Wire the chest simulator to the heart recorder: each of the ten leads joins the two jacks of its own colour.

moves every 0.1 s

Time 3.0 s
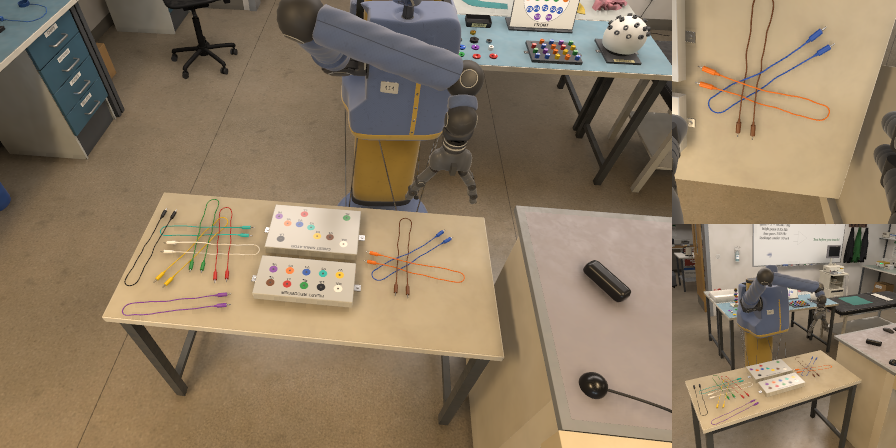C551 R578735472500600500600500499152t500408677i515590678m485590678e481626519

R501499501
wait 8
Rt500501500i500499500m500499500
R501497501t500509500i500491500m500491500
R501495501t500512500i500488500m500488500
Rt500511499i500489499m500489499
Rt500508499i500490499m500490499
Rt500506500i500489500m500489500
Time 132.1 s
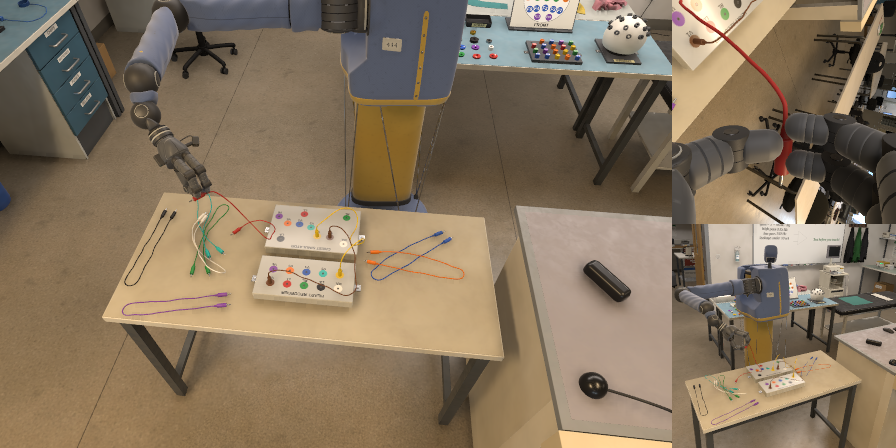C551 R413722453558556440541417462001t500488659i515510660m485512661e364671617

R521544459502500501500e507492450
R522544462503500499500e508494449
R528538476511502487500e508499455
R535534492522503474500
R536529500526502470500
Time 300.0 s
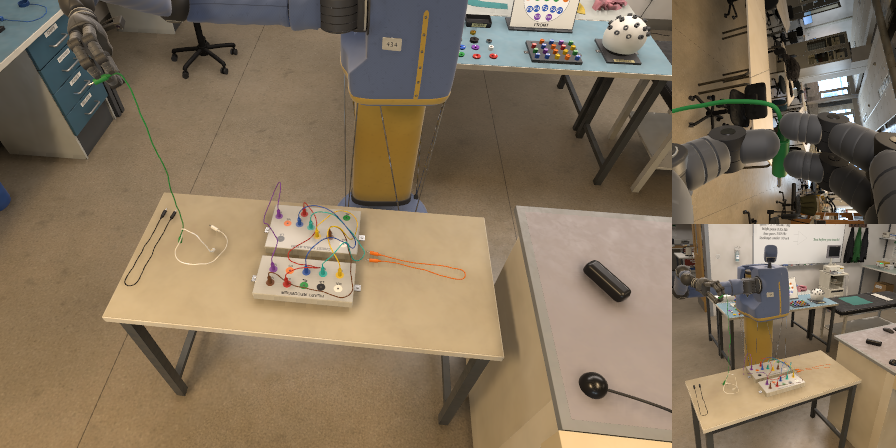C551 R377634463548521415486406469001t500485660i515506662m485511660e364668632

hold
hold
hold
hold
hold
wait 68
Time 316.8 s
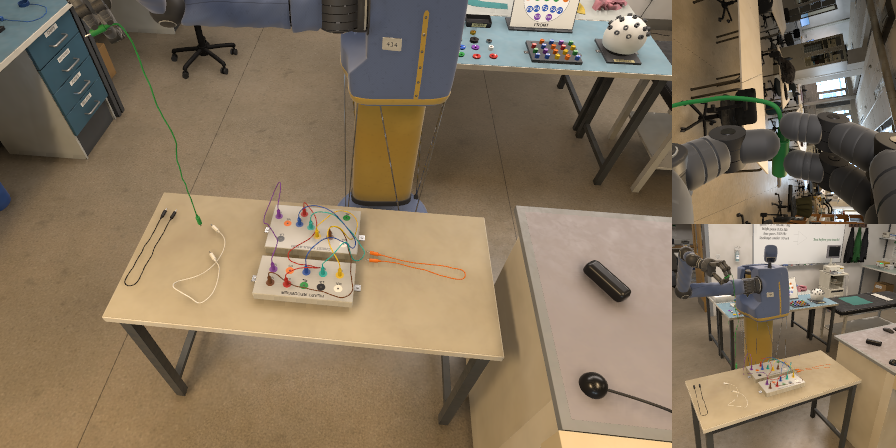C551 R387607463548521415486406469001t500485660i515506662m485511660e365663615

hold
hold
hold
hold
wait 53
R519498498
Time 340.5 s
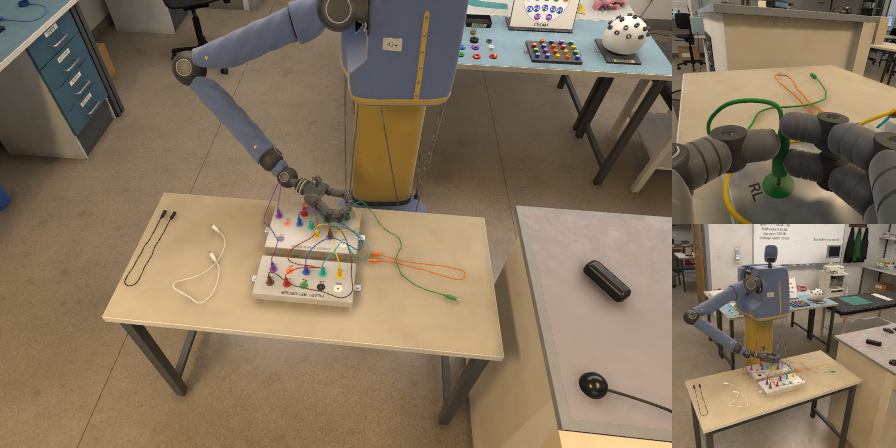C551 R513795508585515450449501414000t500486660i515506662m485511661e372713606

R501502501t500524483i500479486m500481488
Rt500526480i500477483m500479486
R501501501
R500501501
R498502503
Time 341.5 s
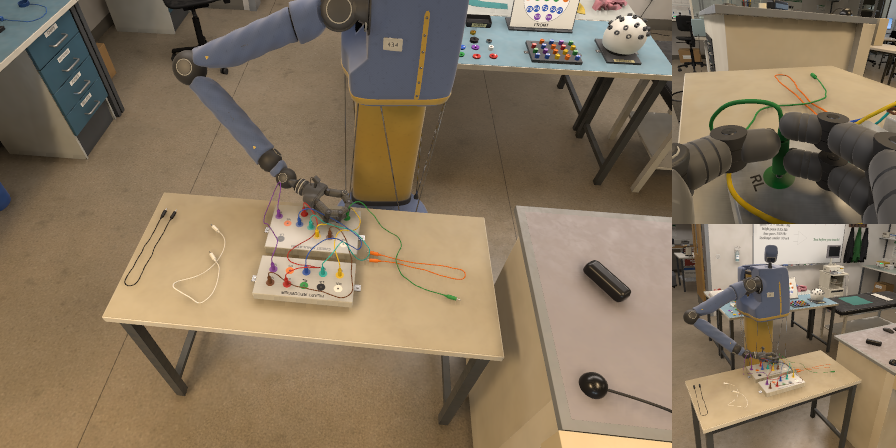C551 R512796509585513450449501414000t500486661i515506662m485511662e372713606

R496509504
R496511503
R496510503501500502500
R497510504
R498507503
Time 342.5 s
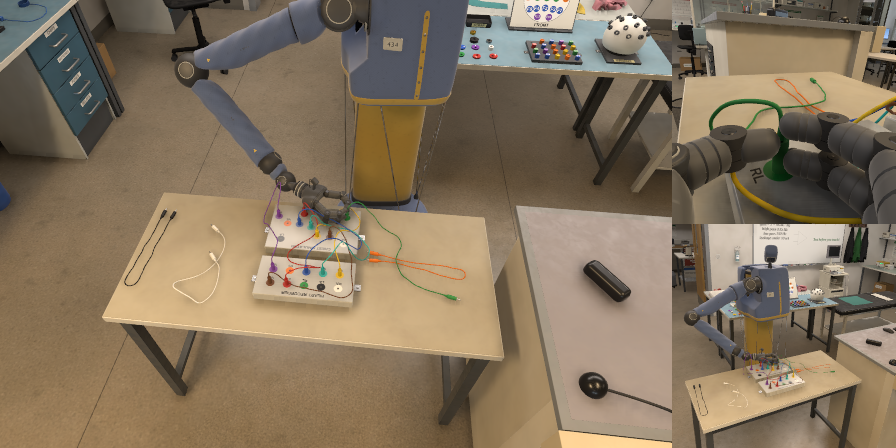C551 R511797509586508449449501414000t500485661i515506662m485511662e373717607

R497508503
hold
hold
R499503502t500525482i500480486m500481486
R500500501t500513490i500493492m500491492
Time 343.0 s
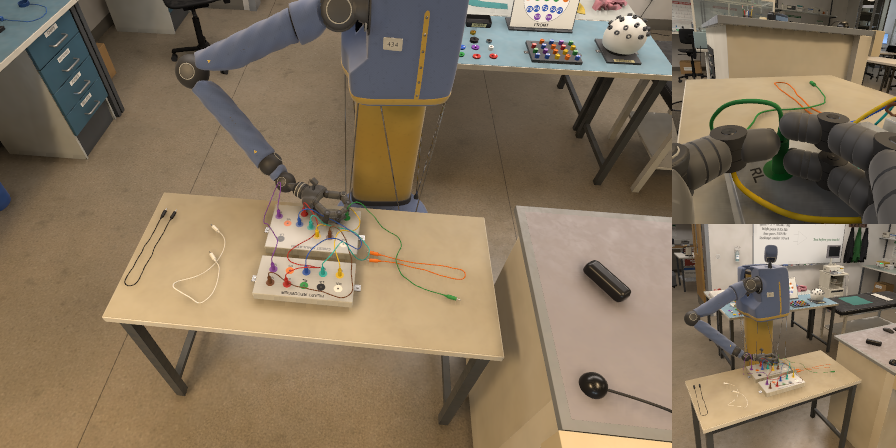C551 R511797509586507449449500414000t500485661i515506662m485511662e373717607

R500499501501500501500t500499497i500507497m500503496
R500499501t500494499i500512499m500508498
Rt500493500i500513500m500508499
Rt500494500m500508501
R498497503t500498499i500506500m500505500
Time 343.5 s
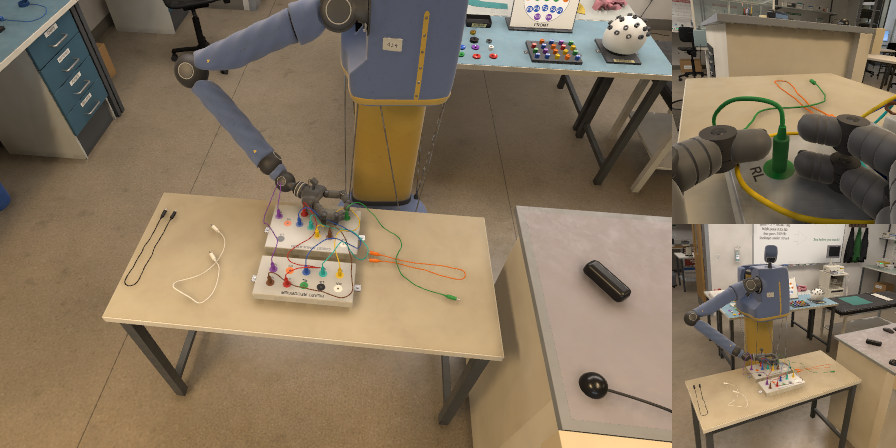C551 R510797509586508449449501414019t500479659i515520660m485520660e373716607

R495495504t500501500m500503500
R492491505t500501500m500501500
R492485506t500501500
R496471504i500499500m500499500
R503459498498500502500
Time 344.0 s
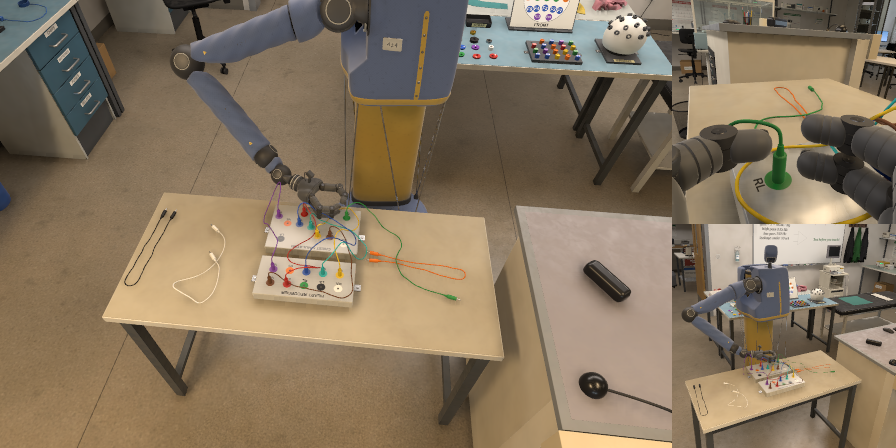C551 R507791511586508449449501414019t500480659i515521660m485521660e370709610

R517458486491498512500m500498500e495478495
R530464475483496522500i500498500e499487483
R535477468477493530500e503499476
R535489469475490535500m500499500e507507470
R534495470475487536500e510511463
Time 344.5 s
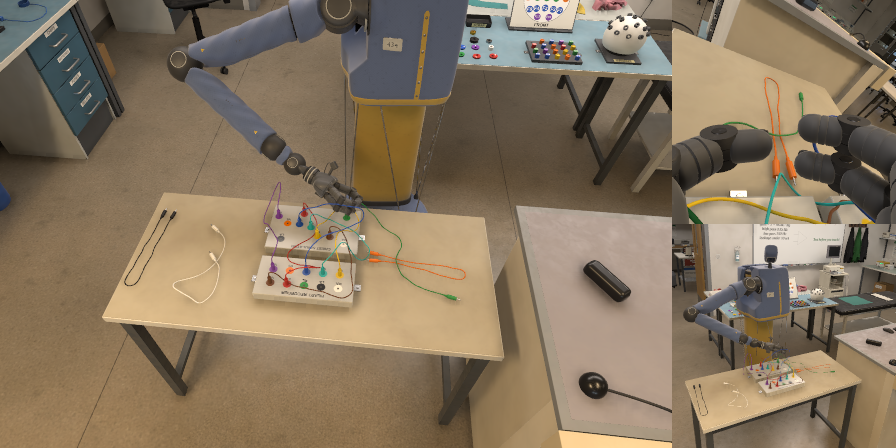C551 R522777497582530452471449419017t500480659i515519660m485519660e371706601

R534495470475485536500e514512455
R534496470476482535500e518511447
R535496470477480535500e524509438
R535496470479478533500e529507433
R535496471480477532500e535501428
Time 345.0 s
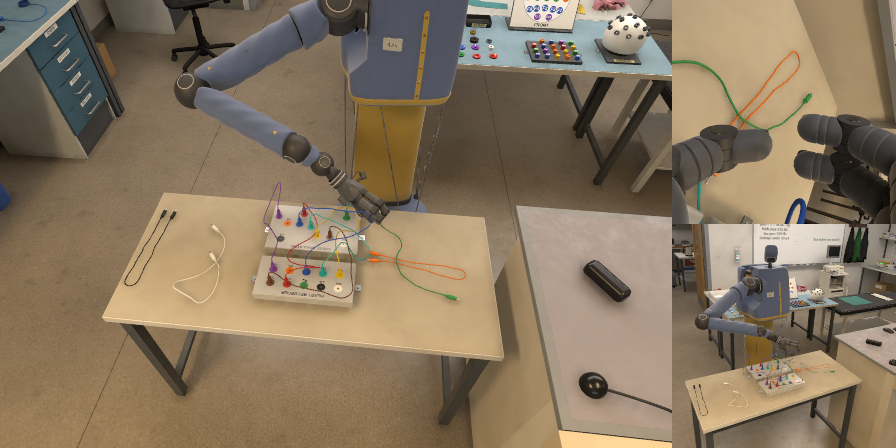C551 R540776481571558460537421451017t500480659i515519660m485519660e382712571

R535496470481474532500e540494423
R535496470482472531500e547487421
R535497471485471530500e552481422
R535497471486470529500e558475424
R534497472488468527500e561472430
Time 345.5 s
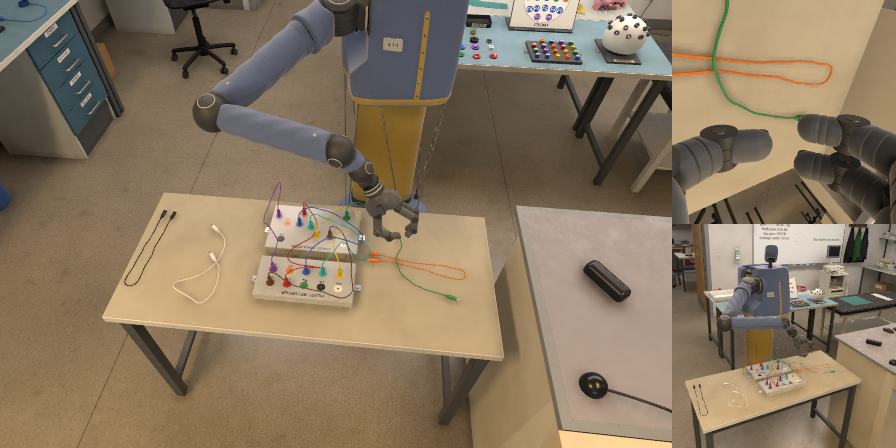C551 R555776466554578470583444502017t500480659i515519660m485519660e408705531

R533498473490468526500e563469436
R533497473492467524500e568466441
R533498473493466523500e569466448
R533501473495465521500e572467454
R532506474497465520500
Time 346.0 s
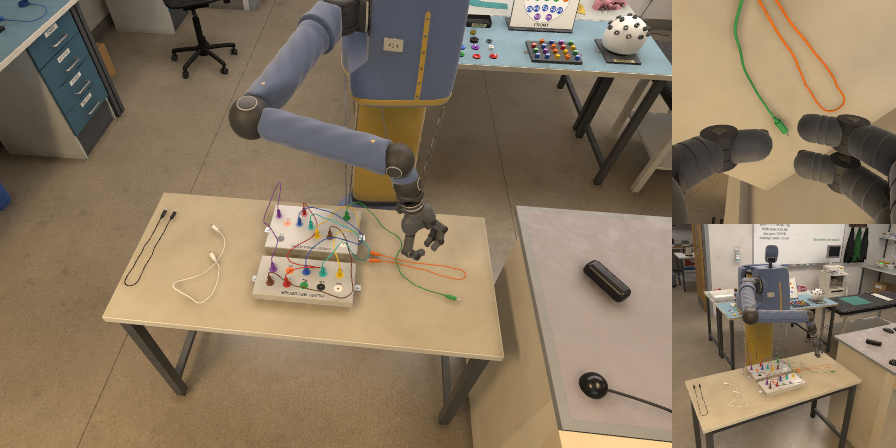C551 R573777450531594486573486566017t500480659i515519660m485519660e443688502

R532510473498466519500
R532517473499468516500
R532524473500471514500
R530533475500480509500
R528542477500490505500
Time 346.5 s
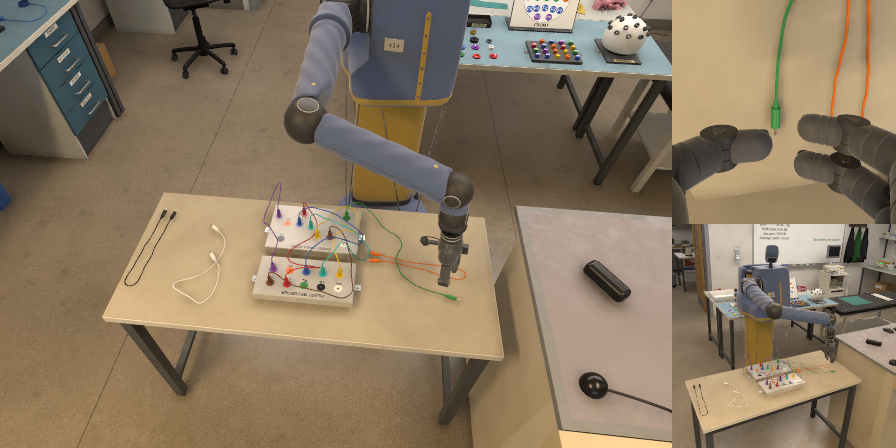C551 R588787437513599496536499593017t500480659i515519660m485519660e482681489

R518545485
R508539494
R501525500
R500511502
hold
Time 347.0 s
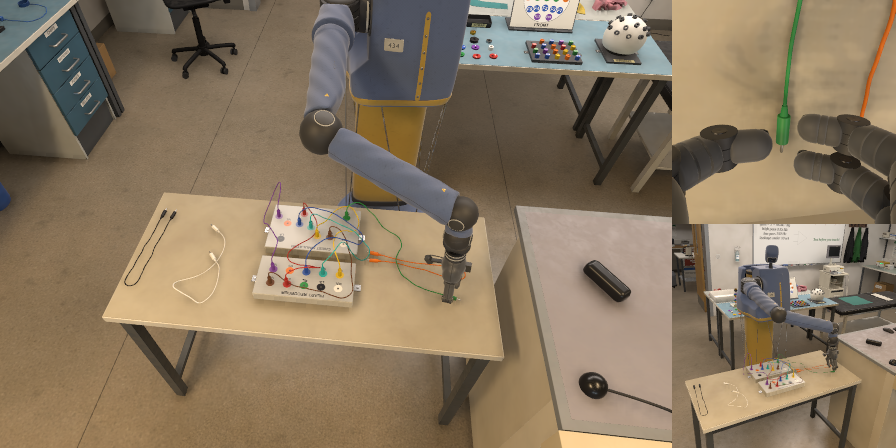C551 R592804433511599496533500594017t500480659i515519660m485519660e492690488

hold
hold
hold
hold
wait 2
R501509501e505504500
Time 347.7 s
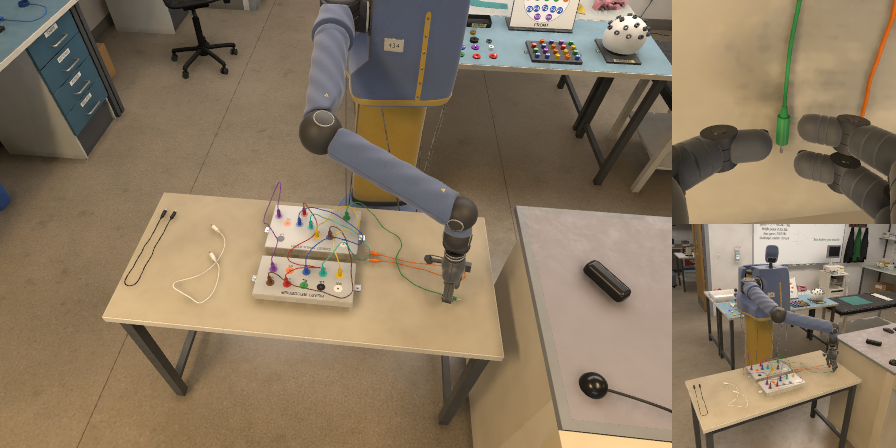C551 R592804433511599496534500594017t500480659i515519660m485519660e492690488

R501518501
R501520501
R500515501
R500510501
R500507501
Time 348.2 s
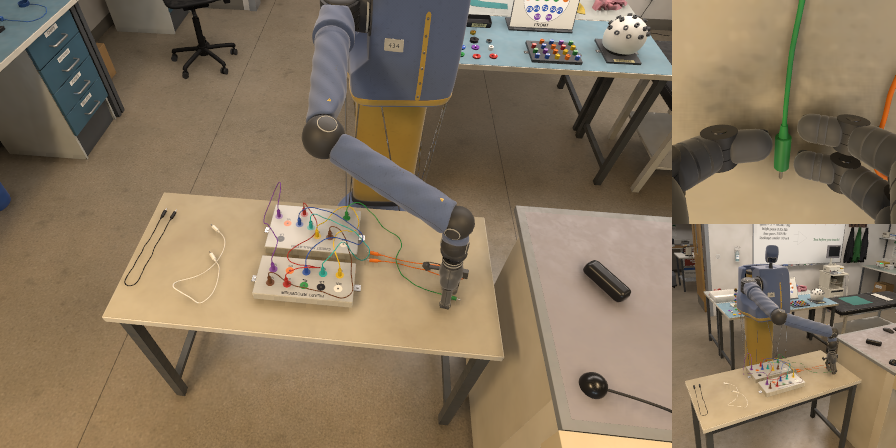C551 R592813433511599496534500594017t500480659i515519660m485519660e493694489

hold
R501501501
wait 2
R501501501i500501502
R501502501
hold
Ri500501503
hold
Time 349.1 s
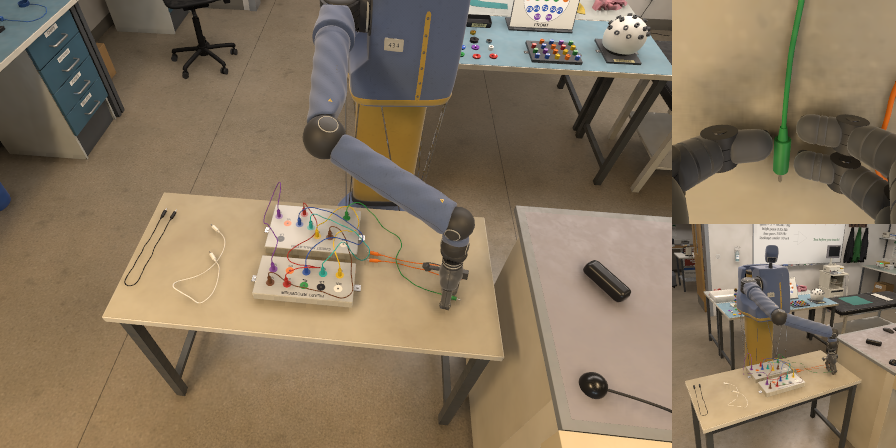C551 R592813433511599496534500594016t500480658i515518659m485519660e494695489

hold
R502502500i500502503
Ri500502504
Ri500503504
R502502501
Ri500503504
hold
Rt500504500i500498503m500496500
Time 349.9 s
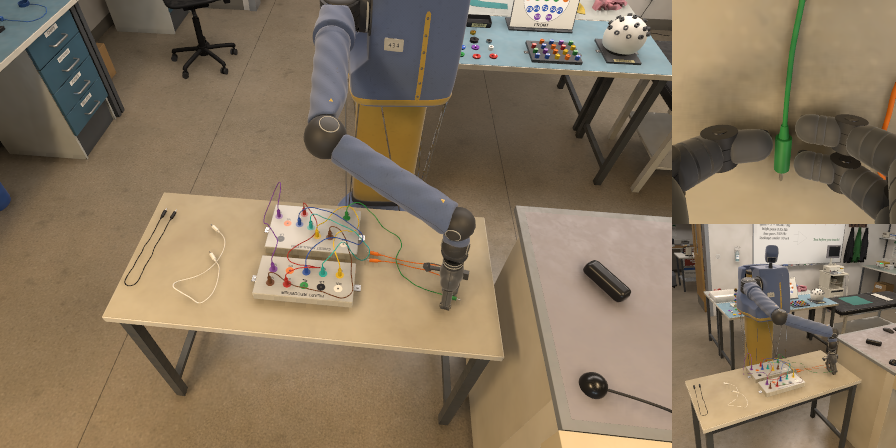C551 R592813433511599496534500594016t500480659i515517659m485519660e495695489

Rt500505500i500497502m500495500
Ri500496501
Rt500504500i500496501m500495500
Rt500499500m500500501
Rt500502498i500499500m500497498
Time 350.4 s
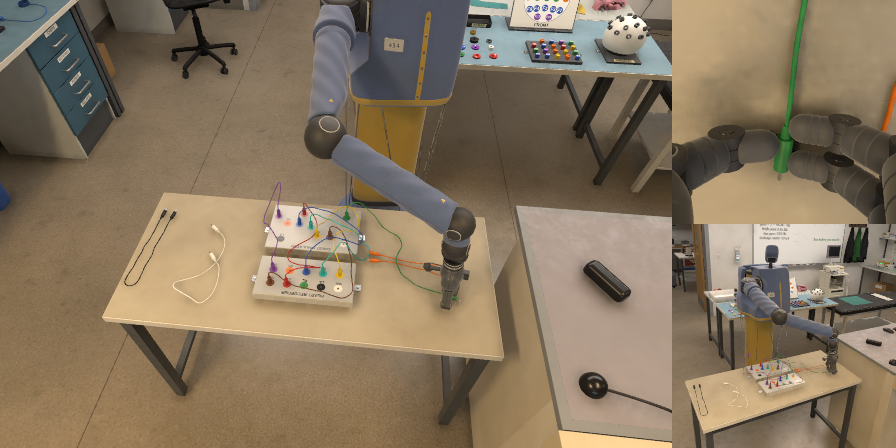C551 R593813433511599496534500594006t500485659i515513659m485514660e495695489

Rt500504497i500498499m500495497
hold
Rt500502499i500499501m500498499
hold
hold
R501499501
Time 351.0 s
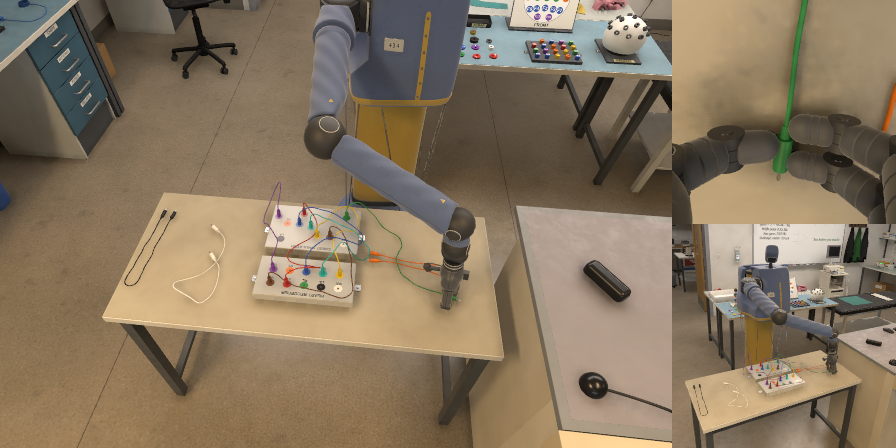C551 R593814433511599496534500594006t500485658i515512658m485513659e495695489

R501497501
R501492501
R501486502
R501479501t500502500m500498500
R501477501t500503499
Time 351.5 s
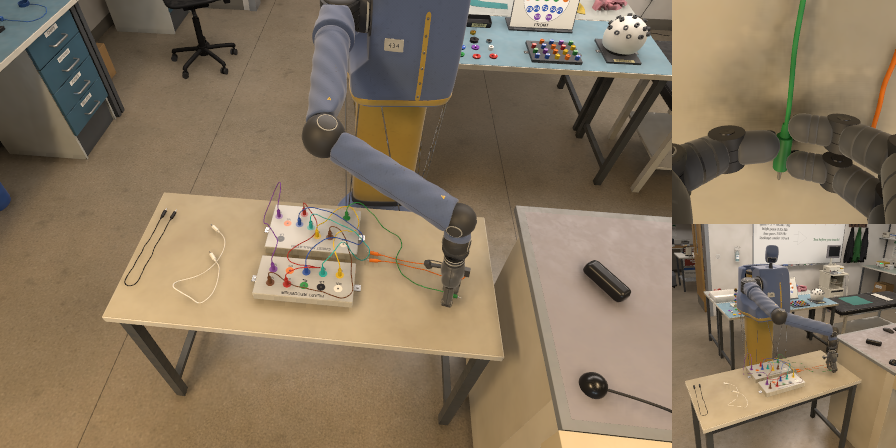C551 R593810433511599496534500594005t500485658i515512659m485513659e493692488

R501484501500499500500i500498499m500497499
R500494501t500504498i500497499m500496498
hold
Rt500505498i500497499m500495498
Rt500506497i500496498
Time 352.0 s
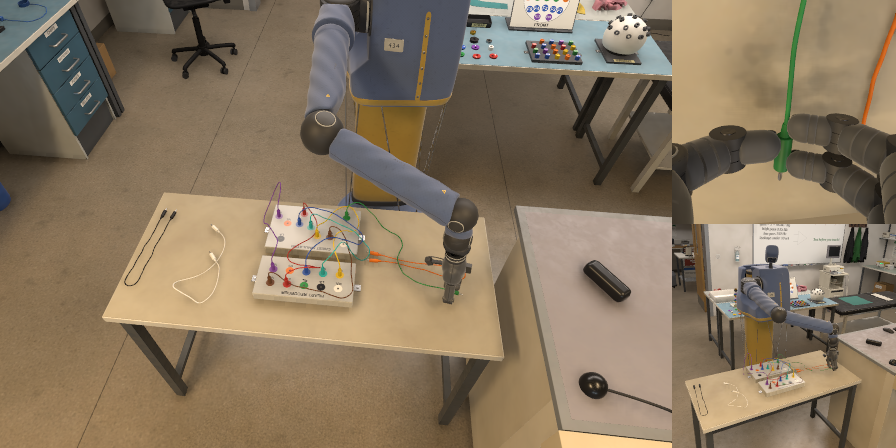C551 R593805433512599496533500594004t500486658i515512659m485513660e493690488

Rm500494497
Rt500507496i500496498m500493497
R500495501i500495498
R499481501t500508496m500492497
R495466501
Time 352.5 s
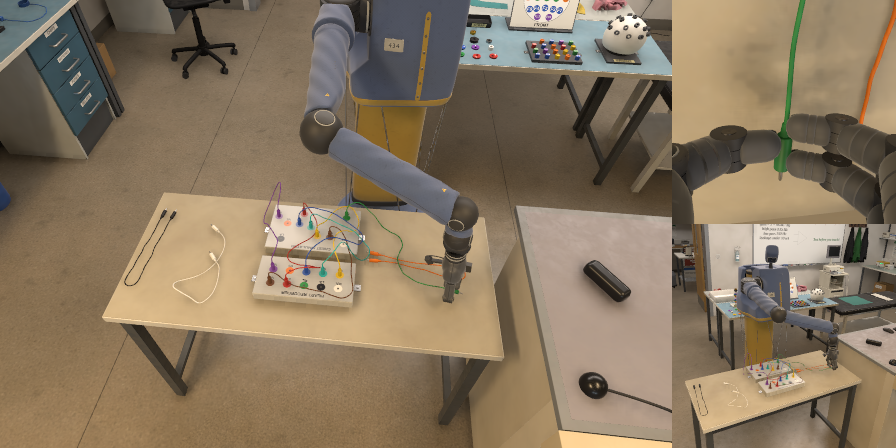C551 R592802433512599496533500594003t500486658i515511659m485513660e492689488

R483454502500501500500t500509495i500494497m500491496
R470451503501503499500e466468503
R458455502502512494500t500510494i500493496m500490495e448460507
R452462502504522490500t500511494i500492496e434474514
R450472503508529486500t500511493
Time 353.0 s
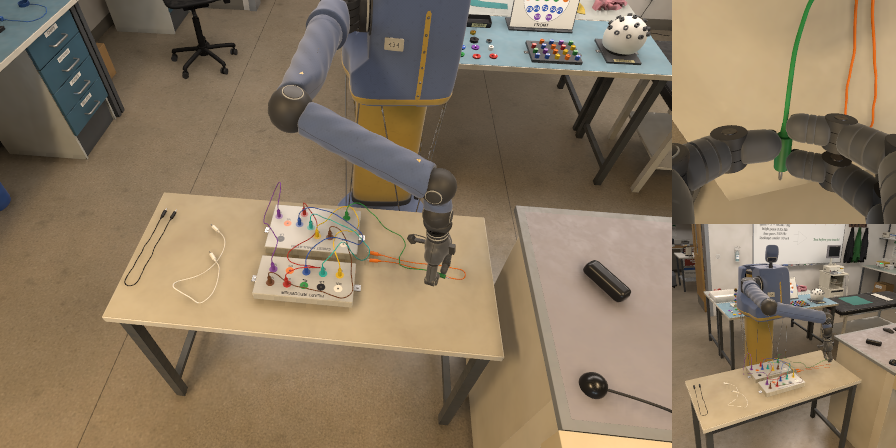C551 R576780433518598495549495587003t500486659i515511659m485513661e468672491

R452480503510532484500t500512493m500489494
R451487502512535483500i500491495e427525531
R449493503515537482500t500513492m500488494e428531538
R447498503518537481500e432535542
R445500503520536481500t500514491i500490494m500487493e437536546
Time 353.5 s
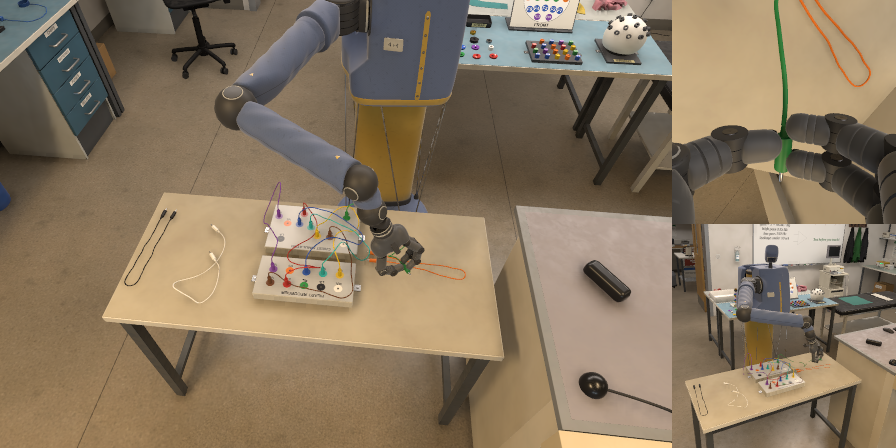C551 R550773434545589497583459537002t500487659i515511660m485513661e430685509

R446502503522535481500e444535547
R446501503524534481500e452532545
R447501503526532481500e459530544
R447501503528530481500t500515490i500488494m500486492e466528541
R447501503530528481500e472526538
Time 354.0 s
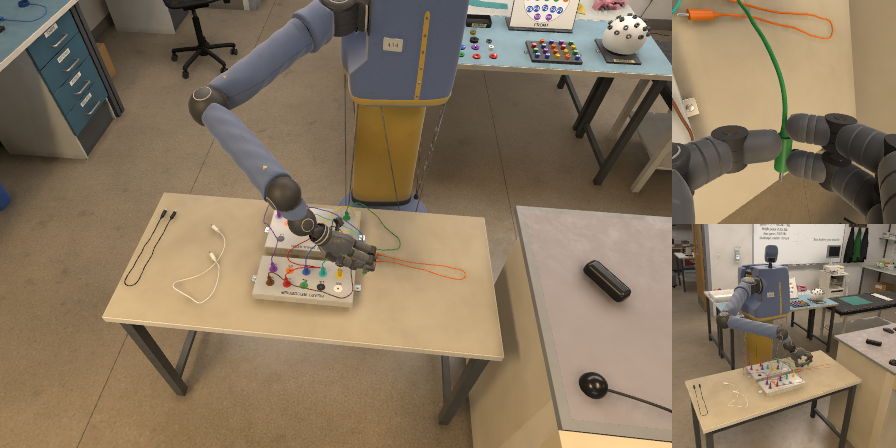C551 R524773435568573498569434470002t500487659i515511660m485513661e405700532

R447502503532526481500t500516489i500488493m500485492e478524534
R447502503533524481500
R447502503535522481500t500517488i500487492m500484491
R448503504536520482500
R449506504537517482500t500518488i500486492m500483491
